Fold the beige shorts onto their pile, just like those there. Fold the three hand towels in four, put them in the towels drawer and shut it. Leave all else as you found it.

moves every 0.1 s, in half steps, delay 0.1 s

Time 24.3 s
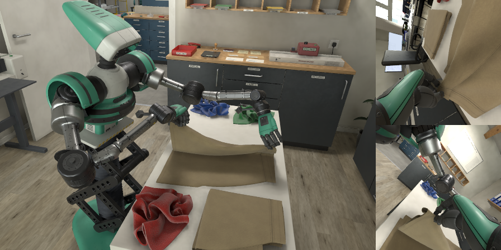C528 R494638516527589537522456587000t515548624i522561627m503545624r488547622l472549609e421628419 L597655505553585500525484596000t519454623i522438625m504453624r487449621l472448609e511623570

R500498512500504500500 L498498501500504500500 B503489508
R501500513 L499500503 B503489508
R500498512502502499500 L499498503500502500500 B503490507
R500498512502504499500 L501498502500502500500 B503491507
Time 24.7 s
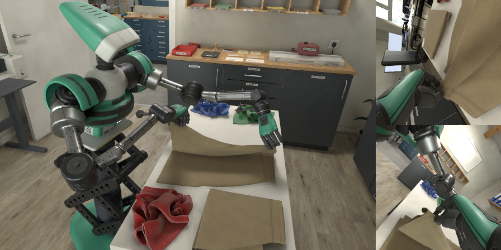C528 R494638516527589538522456587000t515548624i522561627m503545624r488547622l472549609e425628415 L597655505553585500525484596000t519454623i522438625m504453624r487449621l472448609e509622567

R499500510 L500500500500502500500 B502492506
R499500510500502500500 L500498500500502500500 B502492505
R501498509 L499498503500502500500 B502493505
R502498506500502500500 B502494505
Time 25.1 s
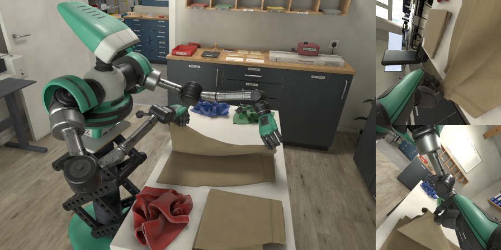C528 R494638516528588538522456587000t515548624i522561627m503545624r488547622l472549609e427629413 L597655505553585500525485596000t519454623i522438625m504453624r487449621l472448609e508622565

R500500504 L501500502500502500500 B501495504
R499500506 L501500502 B501496503
R499498506 B501497502
R500498504500502500500 B501497502
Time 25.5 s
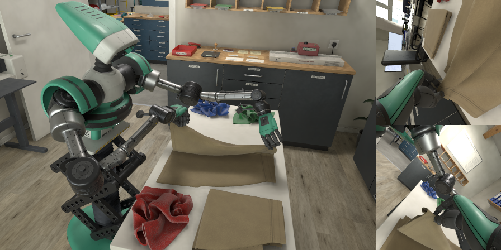C528 R494638516527588538522456587000t515548624i522561627m503545624r488547622l472549609e429629412 L597655505553585500524485596000t519454623i522438625m504453624r487449621l472448609e508622564

hold
R498500501
hold
hold
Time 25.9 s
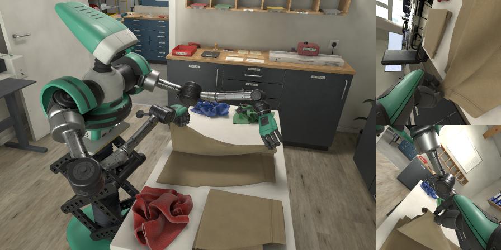C528 R494638516527588538523456587000t515548624i522561627m503545624r488547622l472549609e429629411 L597655505553585500524484596000t519454623i522438625m504453624r487449621l472448609e508622564

hold
hold
R498504494 L498500497
R497508488502500499500 L498504494502500499500
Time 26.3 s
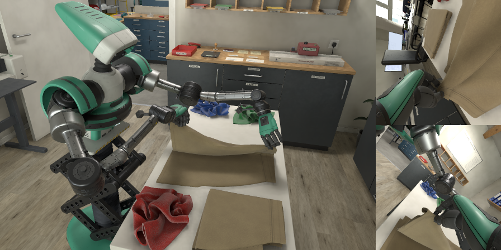C528 R494638515527588538523456587000t515548624i522561627m503545624r488547622l472549609e429629411 L597655505553585500524485596000t519454623i522438625m504453624r487449621l472448609e508622564

R492518477506500498500 L497508488503500498500
R490526466508500497500 L494512483505500497500
R488534460508500497500 L491514479507500496500
R487536458509500499500 L493516478507500496500
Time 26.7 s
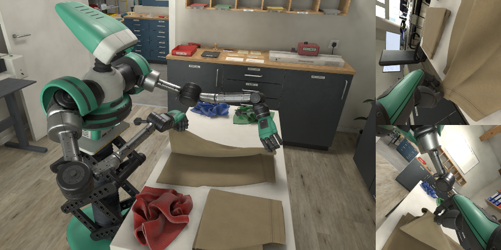C528 R492643509529586542522451584000t515548624i522561627m503545624r488547622l472549609e419631408 L596658502555584503524481595000t519454623i522438625m504453624r487449621l472448609e507623562

R488538460511500498500 L494518480507500496500
R491540460509500496500 L494520480505502497500
R491542463508498497500 L495518482507502496500
R492540465509498499500 L494518483507500496500
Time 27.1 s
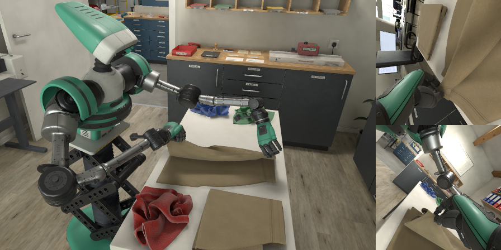C528 R490652501531582548521445581000t515548624i522562627m503545624r488547622l472549609e407634406 L595662498557582507524475594000t520454623i522438625m504453624r487449621l472448609e506623559

R490540466509500499500 L494520483507500496500
R491540468508500497500 L495520484507500496500
R493540471508500497500 L496520486507500496500
R492542472508500497500 L496522486505500497500
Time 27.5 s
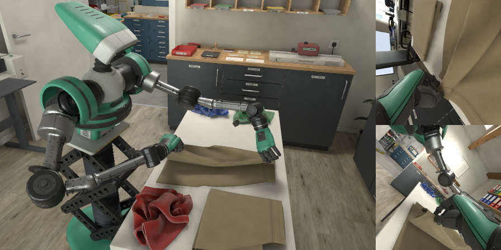C528 R489661494532578554520439577000t515548624i522562627m503545624r488547622l472549609e399637407 L594667494560579511523470592000t520454623i521438625m504454624r487449621l472448609e505624557

R493542474506500498500 L495522484506500498500
R494542475506500498500 L496520486508500497500
R493540478506498498500e484512508 L497518488507502496500
R495536482506498498500e488510508 L498518489505502497500
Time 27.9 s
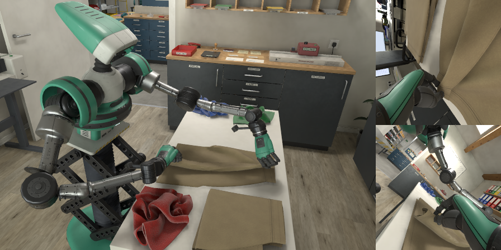C528 R487669489533575558519435574000t515548624i522562627m503545624r488547622l472549609e394640409 L593671491561578515523465591000t520454623i521438625m504454624r487449621l472448609e504624553

R497526488504500500500 L498514494503500498500
R497516492 L498506497
L499502498502500499500
hold
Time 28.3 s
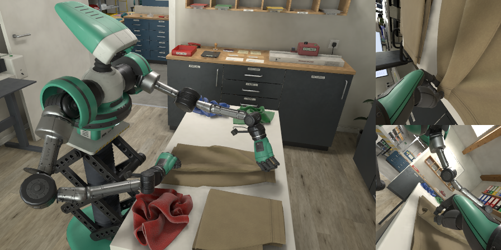C528 R487674487533573559518433572000t515548624i522562627m503545624r488547622l472549609e393642410 L593673490562577516523463590000t520454623i521438625m504454624r487449621l472448609e504624551

hold
L500500500
Rt501514495i498487496m501498499 Lm501507496
Rt501503499i499494498m500506501r499508501l498507501 L499498498t498487493i499508497m501498499r499493502l499493501
R499498498t501487501i499507499m499522503r499524503l498518502 Lt496512501i499494500m500483502r500485501l498482501
R498498497t500468501i499514499m499530501r499532501l500530500 L498496497t496528502i500485500m500473502r500472501l500474500
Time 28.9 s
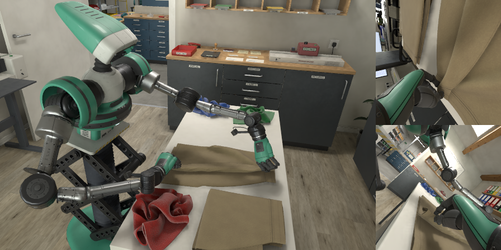C528 R487673487533573559518433572000t515548624i522562627m504548624r487552623l471553610e393641410 L593673490562577516523462590000t520454622i521436625m503452624r487445622l471444610e504624551

R498498497t500471500i499517499m500527501r501521499l502523499 L498496497t495534502i500484500m501471501r501479499l501482500
R500496496t499478499m501514499r501507497 L500496496t498523500i500489500m501483499l501490499
R500496496m501506499r501503498l502505499 Lt499509500m501492499r500496499l501495499
R498498497i500501500l501503499 L498498497i500500501
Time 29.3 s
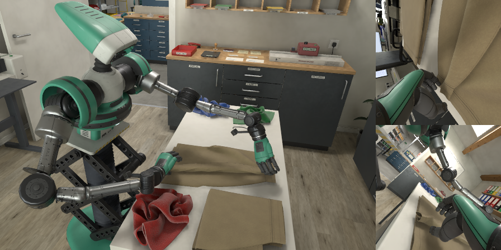C528 R487673486533573559518433572047t515517625i521579625m504578626r487577622l472579610e392641410 L593673489562577516523462590050t515486624i521420625m504422625r488422622l472421610e504624550

R498498497 L498498497i500501500
R498498497r500501500 L498498497i500501500
R498498497
L499498498
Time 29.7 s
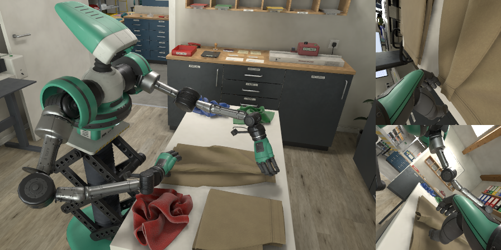C528 R486673485533573559518433572050t515514625i521579626m504579625r488579622l473582609e392641410 L593673489562577516523462590051t515486624i521421625m504421625r487420621l472419609e504624550

hold
hold
hold
R501496497 L500496496
R498494494 L497494492498500501500
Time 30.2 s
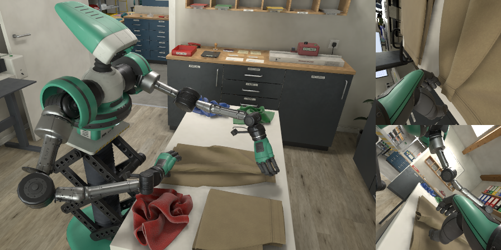C528 R486672485533573559518433572050t515514625i521579626m504579625r488580622l473582609e392640409 L593672488562577516523462590051t515486624i521421625m504421625r487420621l472419609e504623550

R497488488498502501500 L496488486
R496482483498504504500 L493484481498500501500
R495476474496504505500 L490476473497500502500
R495472470496504505500 L488472470496500500500
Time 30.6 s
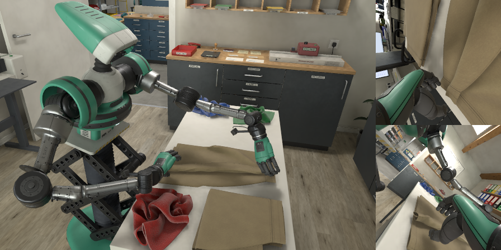C528 R485669481533575557521435573050t515514625i521579626m504579625r488580622l473582609e390637407 L591669484561578515523464591051t515486624i521421625m504421625r487420621l472419609e504621547

R498470468496504505500 L487468473496500500500
R500470471496504505500 L486470478496500500500
R502470477493504504500 L486470485494500502500
R505470482493506504500 L488472493494498502500
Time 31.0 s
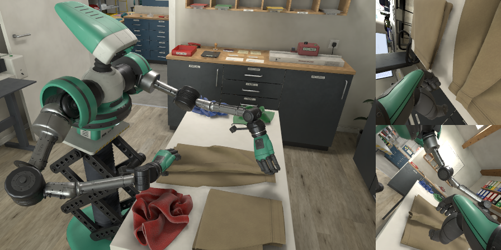C528 R485663474532578553526439575050t515514625i521579626m504579625r488580622l473582609e388631404 L588663479561578512523468592051t515486624i521421625m504421625r487420621l472419609e504621547

R507470488493514507500 L490472499490488506500
R510470494490520511500 L491470504484478508500
R511472495489524512500 L489470512480472510500
R514472496490526511500 L489472516480472510500
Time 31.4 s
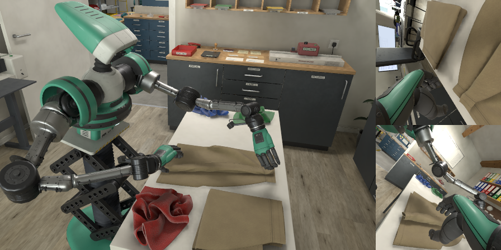C528 R488657472532584544540446574050t515514625i521579626m504579625r488580622l473582609e388624401 L586657479555583511511479597051t515486624i521421625m504421625r487420621l472419609e504624551

R516470495489526509500 L489472519480472510500
R518470495488526510500 L486474523480472510500
R523472495489526512500 L485474529481472512500
R525472494490526511500 L486474533481472512500
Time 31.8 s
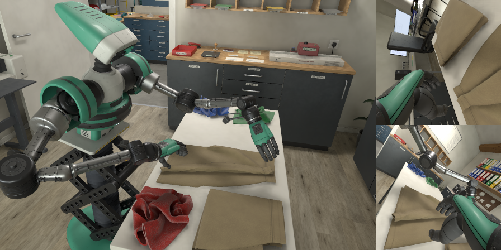C528 R492651470532590530558457569050t515514625i521579626m504579625r488580622l473582609e390618399 L583651484546588510492493599051t515486624i521421625m504421625r487420621l472419609e504629559

R526474493490526511500e528490496 L484474539480472510500
R529474493490526511500 L485474543480470510500
R532474494489526512500 L484474549481470512500
R533474493489526512500 L481476552481472512500e491522549
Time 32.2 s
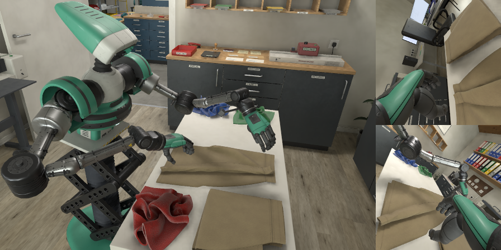C528 R498646468528594517573467560050t515514625i521579626m504579625r488580622l473582609e397618399 L579645493538593506470506595051t515486624i521421625m504421625r487420621l472419609e502635567

R537474491489526509500 L481478560481472512500
R538474492489526509500 L483478566480472510500
R539476494489526509500 L484478567482472509500
R538478492489524509500 L484480567483474511500
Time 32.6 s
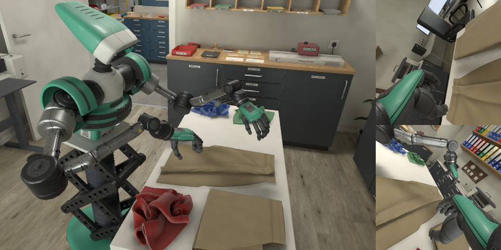C528 R506641466523597504586478546050t515514625i521579626m504579625r488580622l473582609e410620401 L575641507530595499450517585051t515486624i521421625m504421625r487420621l472419609e498640579

R532482494491520508500 L487484561487478509500
R526486495493516507500 L489488550490484506500
R517492496494510506500 L492492536493490504500
R511494498497506502500 L495494522496494505500
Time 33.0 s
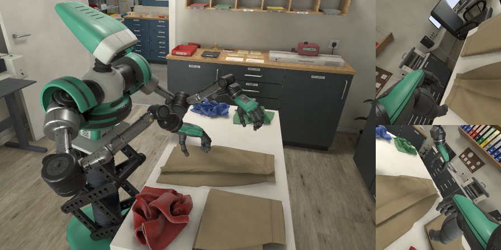C528 R511638464517598496592485537050t515514625i521579626m504579625r488580622l473582609e420620403 L572638517526596494439521576051t515486624i521421625m504421625r487420621l472419609e495643586

L498496511
L499498503500498500500
hold
hold
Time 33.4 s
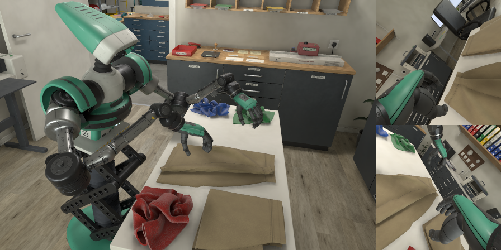C528 R512638464517598496592486536050t515514625i521579626m504579625r488580622l473582609e421620404 L572638519525597494437521575051t515486624i521421625m504421625r487420621l472419609e495643587

R500500504t500497500i500503500m500503500r500503500l500503500 L499502498t500503500i500497500m500497500r500497500l500497500
R500502507t500492500i500508500m500508500r500509500l500508500 L501504497501498502500t500508500i500491500m500491500r500491500l500491499
R498506516501502502500t500487500i500513500m500513500r500514500l500509499 L501508497499496503500t500513500i500486500m500486500r500486500l500488498
R496510524t500484500i500516500m500516500r500515500l500510497 L502510496499496503500t500516500i500484500m500484500r500484500l500487496
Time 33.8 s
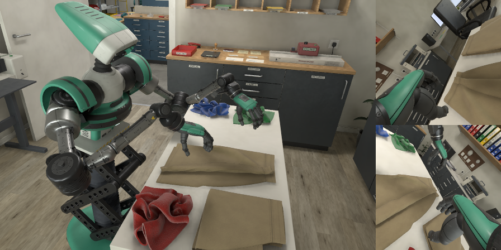C528 R512638466517599496593486535066t515506625i521588626m504587625r488589622l472590609e422620404 L572639518524597494436521574067t514494625i521412625m504412625r487411622l472409608e495644586

R496512531501502502500t500483499i500514500m500517500r500515500l500512495 L503514493499494503500t501516499i500486500m500483500r500483500l500487494
R496514538500504504500t500487498i500509499m500514500r500513500l500511495 L503516493500490504500t501513498i500491499m500487500r500490500
R496518545500504504500i500507499m500508500l500508496 L505522492500488507500i500494499r500493500l500494497
R495520551502504503500e532508520 L505524490500488507500i500496499
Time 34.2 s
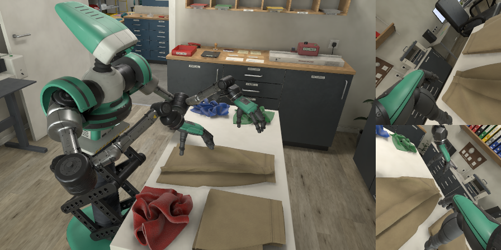C528 R511642474514599496594488533096t515489623i521602625m504606625r487606622l472603603e427623407 L573643517521598496431518570096t515511623i521397625m504394625r487395622l472398604e494644584

R494524556503506505500 L505528490500486507500
R494526561502506506500 L505530490500484507500l500499499
R493530564502506506500 L506534487501482509500
R493532564502508506500 L506534487499480510500
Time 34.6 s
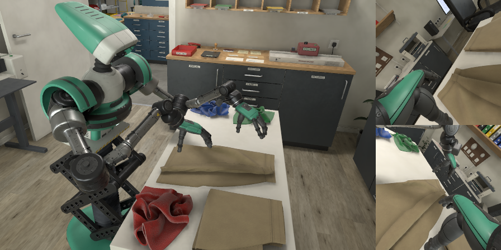C528 R510647487510599497595491529096t515488623i521606624m504606625r487607622l472605602e435626413 L574649515515599498422513561096t515512623i521394624m504394625r487393622l472396602e494646581

R493532559502508506500 L506534487499480510500
R494530556503506505500 L505534490501480509500
R495530551503506505500 L505532490501482509500
R497532543502508506500 L503532491499482510500
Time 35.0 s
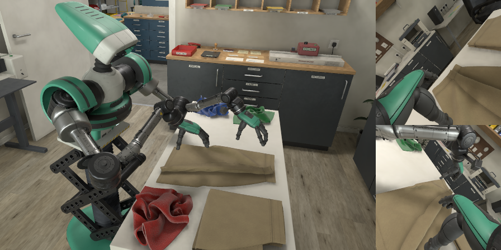C528 R508654499505600498597495523096t515488623i521606624m504606625r487607622l472605602e442630422 L575657512508600500413507549096t515512623i521394624m504394625r487393622l472396602e494647576

R497532535502508506500 L503532491499480510500
R496532531502506506500 L502532492501480509500
R497532525503506505500 L502530492501484509500
R500532519503504505500 L500528493500488507500
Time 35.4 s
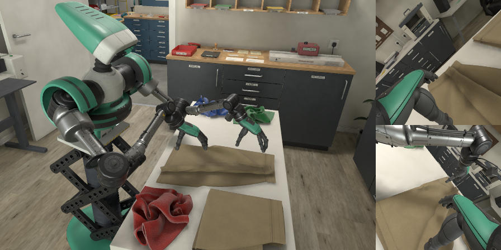C528 R507661506501600500598500518096t515488623i521606624m504606625r487607622l472605602e445634427 L575664510501600500407501536096t515512623i521394624m504394625r487393622l472396602e493647572

R500532514e501508509 L498528494500492504500
R499530513e499506506 L497530495
R498530511 L498528494
R497532509 L498526494
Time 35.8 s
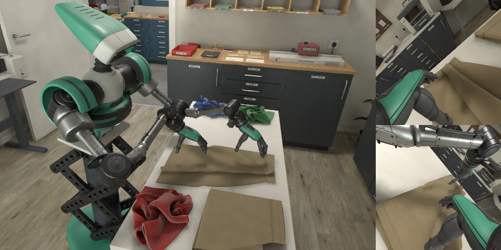C528 R507668509499600500598501517096t515488623i521606624m504606625r487607622l472605602e445636429 L575670509499600501406499533096t515512623i521394624m504394625r487393622l472396602e492648570

R498530508 L497526495
R499528506 L498524497
R500524504 L499520498
R500522504 L501516497
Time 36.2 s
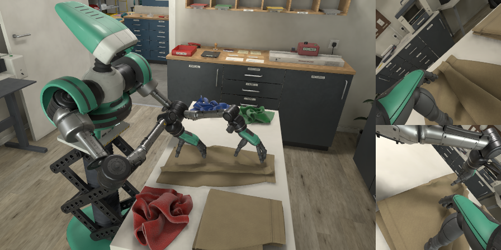C528 R507675510499600500598501517096t515488623i521606624m504606625r487607622l472605602e443639430 L575676508499600501406499533096t515512623i521394624m504394625r487393622l472396602e491650570

R499518503 L501514497
R498516501500502500500 L499512498
R500512500 L499510498
R500508500 L499506498
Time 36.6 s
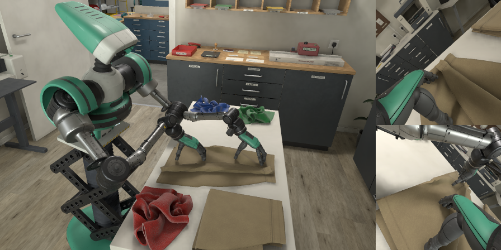C528 R507678511499600500599501517096t515488623i521606624m504606625r487607622l472605602e443640431 L575679508499600501406499533096t515512623i521394624m504394625r487393622l472396602e490650570

R500506500 L499504498
hold
hold
R500500500
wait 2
